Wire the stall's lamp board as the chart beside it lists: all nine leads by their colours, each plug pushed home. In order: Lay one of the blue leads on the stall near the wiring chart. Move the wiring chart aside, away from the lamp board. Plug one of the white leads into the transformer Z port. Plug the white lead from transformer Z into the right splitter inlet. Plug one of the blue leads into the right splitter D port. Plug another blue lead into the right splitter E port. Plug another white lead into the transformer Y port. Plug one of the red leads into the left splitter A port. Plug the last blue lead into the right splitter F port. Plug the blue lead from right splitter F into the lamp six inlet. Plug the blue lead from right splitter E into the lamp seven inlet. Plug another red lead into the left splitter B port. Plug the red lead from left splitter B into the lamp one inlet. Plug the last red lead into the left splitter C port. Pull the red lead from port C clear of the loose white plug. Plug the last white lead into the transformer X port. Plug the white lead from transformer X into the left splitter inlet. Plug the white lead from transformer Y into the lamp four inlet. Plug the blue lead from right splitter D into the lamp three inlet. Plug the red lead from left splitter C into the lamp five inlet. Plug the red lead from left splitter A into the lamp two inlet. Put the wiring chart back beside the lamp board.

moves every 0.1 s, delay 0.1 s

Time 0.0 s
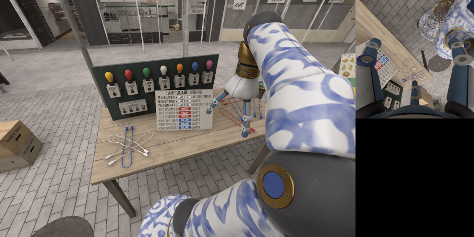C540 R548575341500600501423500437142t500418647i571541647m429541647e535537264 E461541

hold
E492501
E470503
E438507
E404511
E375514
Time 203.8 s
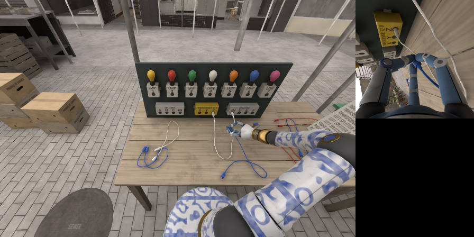C546 R592666395450550571483574435011t500488645i513503646m486504646e604578297 E500546

R556500547495528515500e499523522
R543498535497522512500e499517515
R529497523499515508500e499511510
R514498511501509504500e500506504
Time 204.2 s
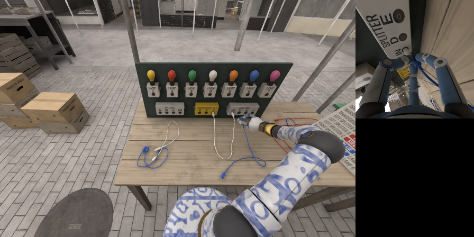C546 R611666411464546581451565442011t500488645i513503646m486504646e603586305 E500546

R505499504501504501500
hold
hold
hold
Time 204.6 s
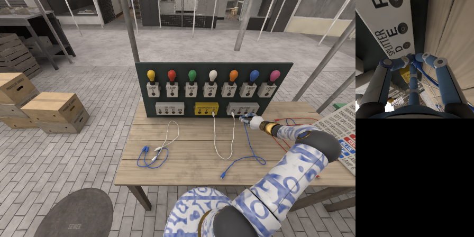C546 R612665412466545583449565444011t500488645i513503646m486504646e603586305 E500546

hold
R500501506500501500500t500503499i488495494m511495494
R500503512501501500500t500504499i487494493m513494493
R499504516501501500500i486494493
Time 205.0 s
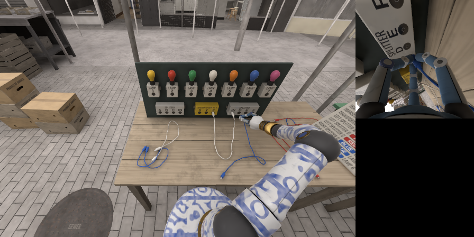C546 R612666415467544583448565445010t500489645i513502646m486503646e603587307 E500546

R500503515501502500500
R500501509
hold
hold
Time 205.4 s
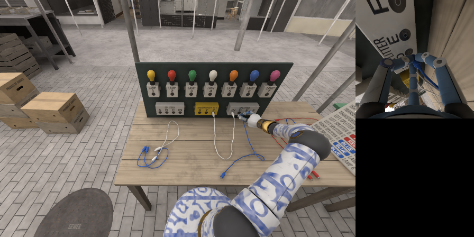C546 R612667419468544584447565446010t500489646i512502646m486503646e602590309 E500546

Rt500503498
hold
R500500501503502500500
R499500502505505500500m514495493
R499500503504504500500i487495492
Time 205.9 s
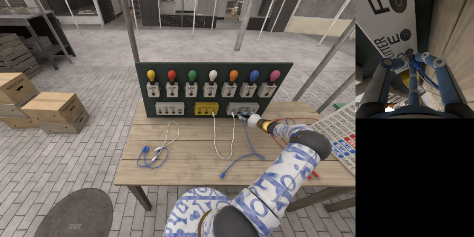C546 R612667419471541587446567450010t500488645i512502646m486503645e603591307 E500546

R499500504m513495493
R500500504501500500500
R500500504
R500499504t500503499
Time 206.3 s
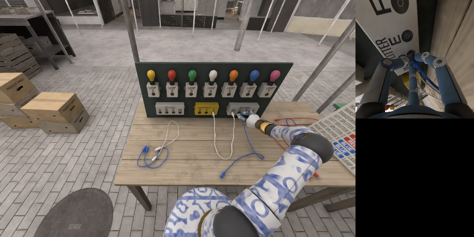C546 R612667420472539588445568452009t500488645i512500645m486502645e604592308 E500546

R500499504i487497494
hold
Ri487498494
R499500502
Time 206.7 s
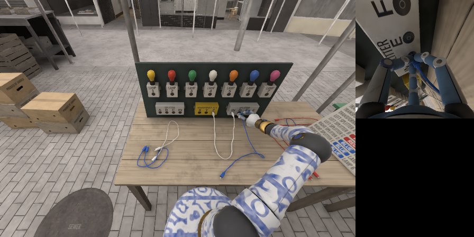C546 R613666421472539588445568452009t500489645i512500645m486502645e603592308 E500546

hold
Rt500503499i486497493m514494493
hold
R500500503501499500500m514494492
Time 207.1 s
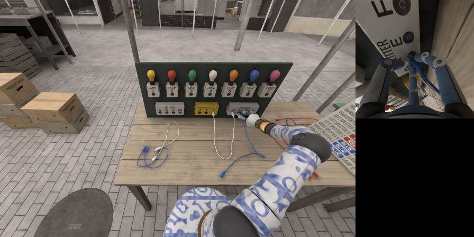C546 R612666421472539588445568452009t500489645i512501645m486502645e603592308 E500546

R500500504
R500500505
R499500506
hold
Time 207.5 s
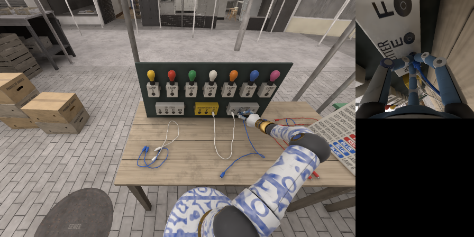C545 R613666422471538588445569452008t500489645i512501645m486502645e603593309 E500546

hold
Ri486497493
Rt500502499i489497495m511496495
R498500502t500501500i496499499m504499499
R498500500t500499500i501500500m500501500
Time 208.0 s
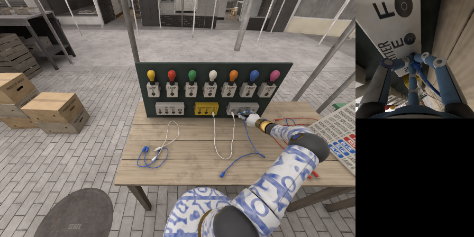C545 R613666422471538588445569452009t500490645i512501645m485502645e603593309 E500546

Rt500498500i501501500m499501500
Rt500497500i501501500m499501500
Rt500497500i502501499m498501499
R500501499t500493500i505504500m495504500
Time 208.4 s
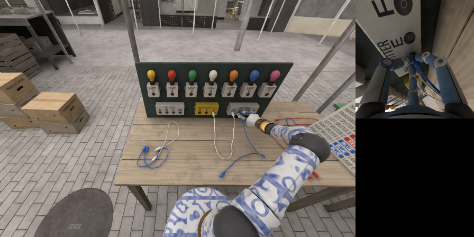C546 R612666422471538588445569452013t500487645i514502645m484503645e603593309 E500546

R499502498504500500500t500490501i509509501m493508501
R498504497508501500500t500491501i507509501m495508501
R499505497510501500500t500494501i504506501m498506501
R499505497510501500500i501503501
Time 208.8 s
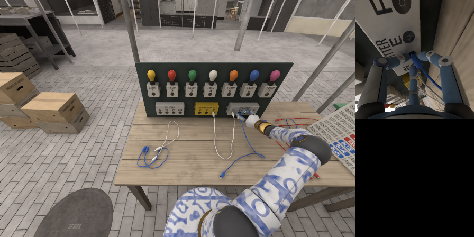C546 R612667421472532590445572457031t500477646i521510646m478510646e607597306 E500546

R499503498
hold
R500499500501500500500
R500500500
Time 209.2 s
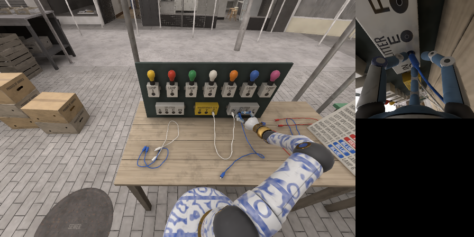C546 R612668421472526593445575463033t500476646i522512647m478512646e608600304 E500546

hold
hold
R499500499500501500500
R498501499500502500500t500502500i497499500m502500500
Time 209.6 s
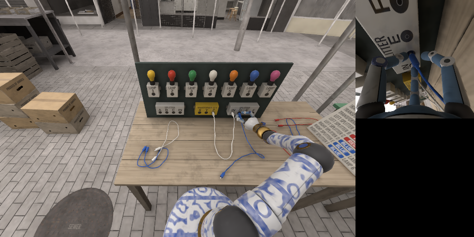C546 R612668421473525593445575463033t500475646i522512647m478512646e609600304 E500546

Rt500504500i495498500m504499500
Rt500504500
Rt500504500i495497500m503498500
Rt500504500i495497500m503498500
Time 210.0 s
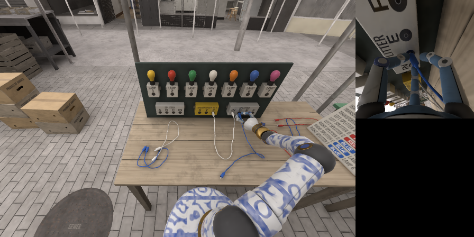C546 R611669420474525593444575464025t500480646i517510647m482511646e609600303 E500546

Rt500504500i495497500m503498500
Rt500504500i495497499m503498500
Rt500500501i495497499m503498500
Rt500499500i498498500m503498500
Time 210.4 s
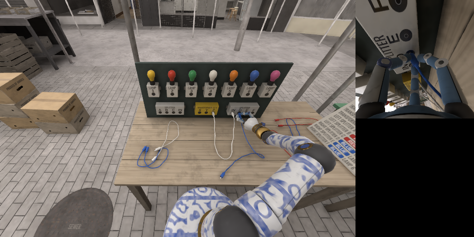C546 R611669420474525593444575464016t500483647i512507647m485509646e609600303 E500546

Ri500500499m504498501
Rt500502499i499499499m499500500
Rt500512495i486492492m512493493
Rt500520490i476486484m522487484
Rt500520489i475486482m524486483
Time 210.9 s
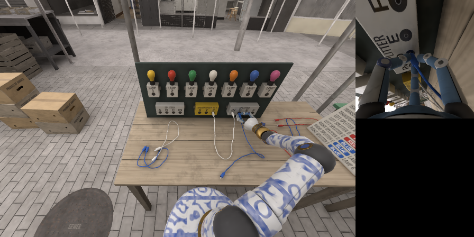C546 R611669421474525593444575464012t500484646i511506646m487507646e609600303 E500546

R499500499499500500500t500521488i475486481m525487482
R499498500496501500500t500523486i472485478m527486479
R499497502493501500500t500525485i470483475m530484476
R498498506494501500500t500526484i468482473m531483475
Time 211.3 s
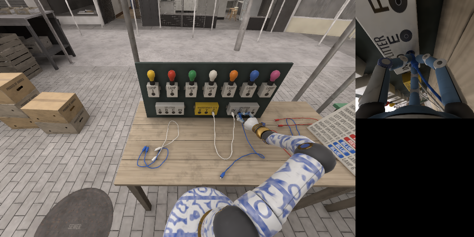C546 R611668421475528593444574462010t500485645i510505646m488507645e608597304 E500546

R498499510497500500500
R498500513
R498501515
R498501513499500500500
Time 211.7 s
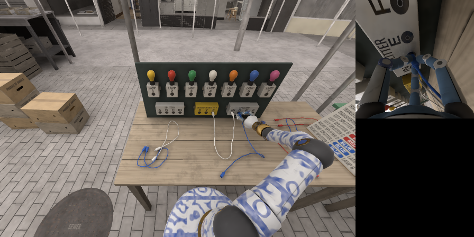C545 R611668423475532592444572460010t500487645i510506645m488508645e606597307 E500546

R498501509498500500500
R498501504
R498501500501500500500
R498501500
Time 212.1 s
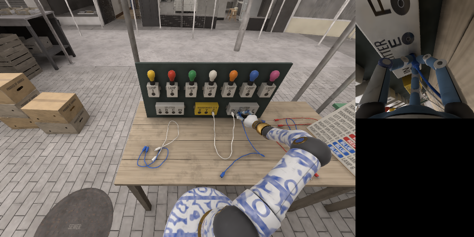C546 R612668423476533591444572459010t500487645i510506646m488508645e606596306 E500546

hold
R497501501
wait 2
Rt500519489i475486481m524486483
Rt500507497i491495495m509495496
Rt500499500i500500501m500500501
Rt500499500i501501500m499501500
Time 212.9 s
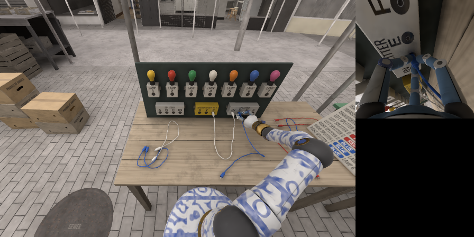C546 R611668422476532591444572460013t500484646i511506647m487508646e606596306 E500546

Rt500499499i501501499m499501499
Rt500499499i501501499m498501499
Rt500495500i506504500m495503500
Rt500490501i510506500m493504501
Rt500489501
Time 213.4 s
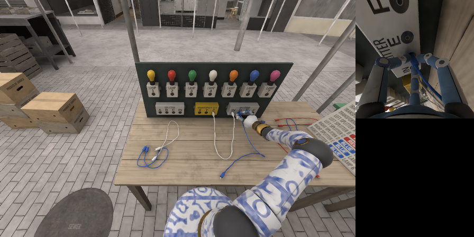C546 R611668423475532591444572459021t500480645i515509646m484510646e606596306 E500546

Rt500495501i505503501
R501499499t500496502
R503496495
R506492489t500496502i501500500m498501500
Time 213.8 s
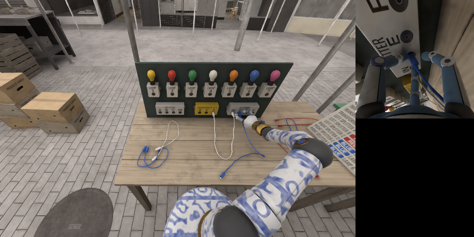C546 R611668422475532591444572459034t500475646i522513647m479512646e607596305 E500546

R511485477t500499500
R516479467t500501500
R519476462t500502499
R518477464
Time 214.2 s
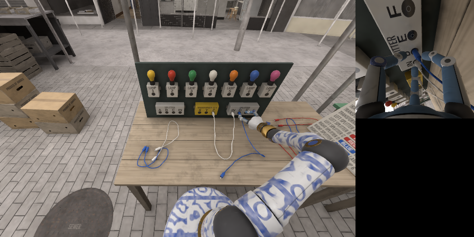C546 R616661412476532592444572460037t500473647i522513647m478513646e609586296 E500546

R511485477
hold
hold
hold
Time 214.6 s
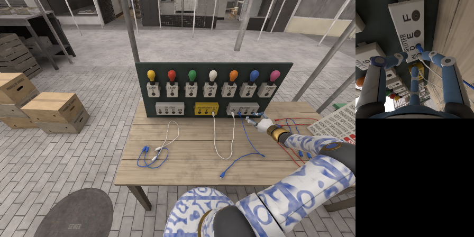C546 R620656404476532591444572459036t500474646i523513647m477513646e609582292 E500546

hold
R497499499500499500500
R489498496498497500500e493490504
R480496492495495499500e483477511
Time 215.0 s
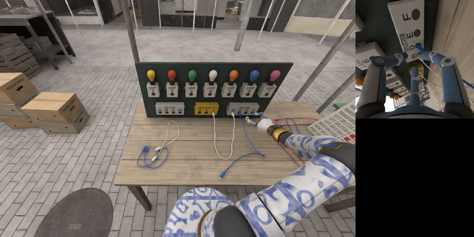C546 R618656403474533591445572458036t500474646i523513647m477513646e608581293 E500546

R473491487493494498500e472466516
R472483482492495498500e461457516
R475471477493496498500e452452513
R479457474495498498500e445449506
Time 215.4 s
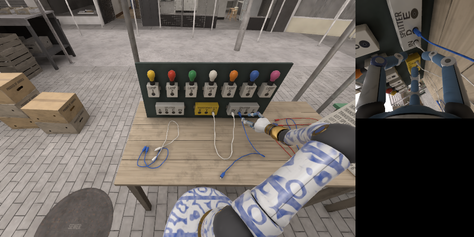C546 R607647394469543585450568447036t500474646i523513647m477513646e593564298 E500546

R483446472498501499500e442451498
R486438472502503500500e443456489
R488436473506504501500e449463482
R490441476507504502500e459471479
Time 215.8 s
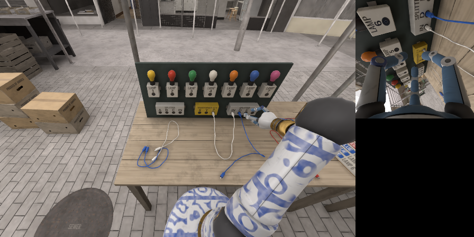C546 R601622383474539588447571453036t500474646i523513647m477513646e570545294 E500546

R492452480507503503500e470479480
R495468487506502503500e481488486
R498484494e491495493
R499495498
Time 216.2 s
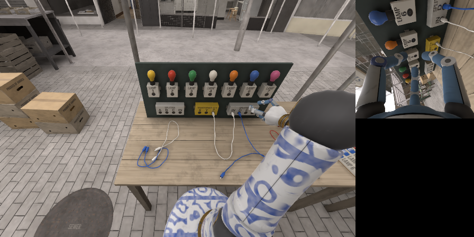C546 R599611378476533591444572459036t500474646i523513647m477513646e561539288 E500546

hold
hold
hold
R499500501
R495500505499501501500
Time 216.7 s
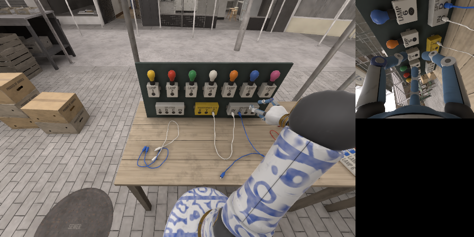C546 R599610378475533591444572459036t500474646i523513647m477513646e561539288 E500546

R488501512498502502500
R478501519496502503500
R468501525494503505500
R458500529493505507500
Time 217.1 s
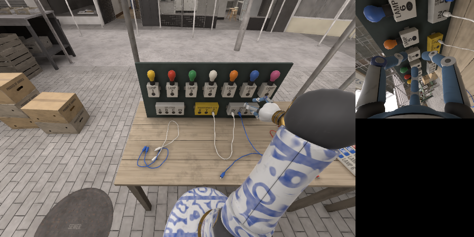C546 R591611385477536590439567457036t500474646i523513647m477513646e557538288 E500546

R447500531492506508500
R437500530490507509500e472493495
R427500525489509510500e470493492
R418501519488510510500e471493488
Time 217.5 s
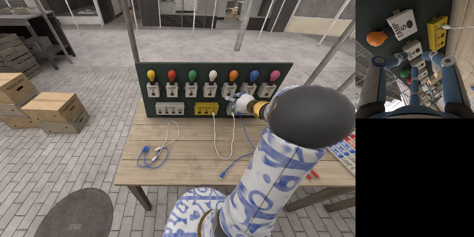C546 R566612398480545587427552456036t500474646i523513647m477513646e546536286 E500546

R412510512486509508500e474496492
R408527509484507503500e474501505
R404547507482503495500e470509523
R400561502482500487500e461516535
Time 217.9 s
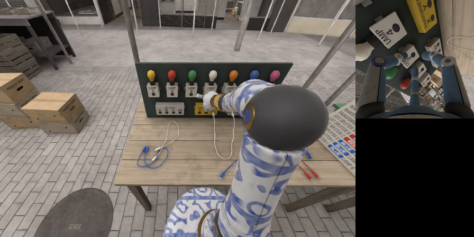C546 R528623402486562577420539454036t500474646i523513647m477513646e535536289 E500546

R400564492485498482500e451521535
R401562479488497479500e443525529
R405558467492496477500
R411555458495495477500
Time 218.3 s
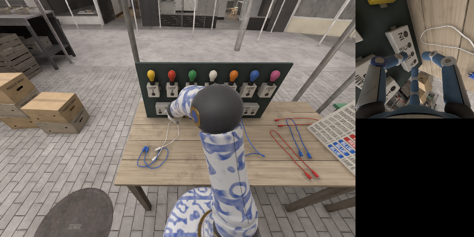C546 R488649395504577564434550444036t500474646i523513647m477513646e512547301 E500546

R420550452499494477500
R429544447502494478500
R439537445505493480500
R449531446507493482500
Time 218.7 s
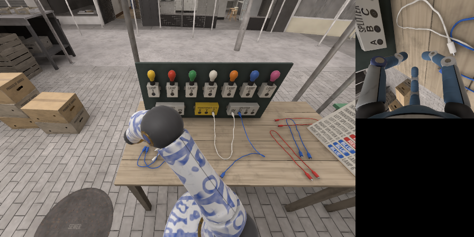C546 R458667374521571567458568440036t500474646i523513647m477513646e486562299 E500546

R459525449508494485500
R468520455508495488500
R477515463507496491500
R485510472505496493500
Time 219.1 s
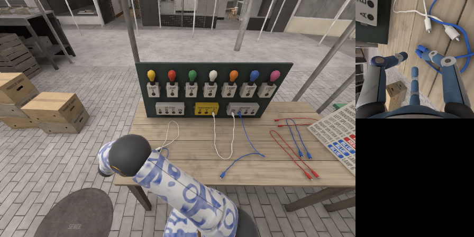C546 R443675355528559576476581446036t500474646i523513647m477513646e471574289 E500546

R491506482503498496500
R496503492
hold
hold
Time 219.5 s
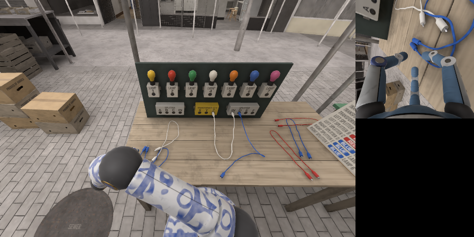C546 R441677351529556578480583448036t500474646i523513647m477513646e468577286 E500546

R505505517500501500500
R510511533500503500500
R512515542500504500500
R511514539500504500500
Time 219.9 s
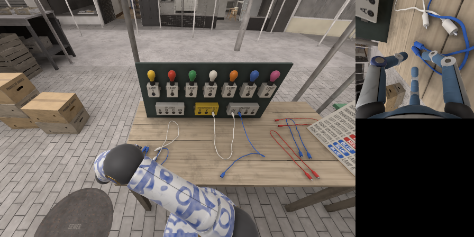C546 R444681361532556576478583448036t500474646i523513647m477513646e468582291 E500546

R507508524
R503503509
hold
hold
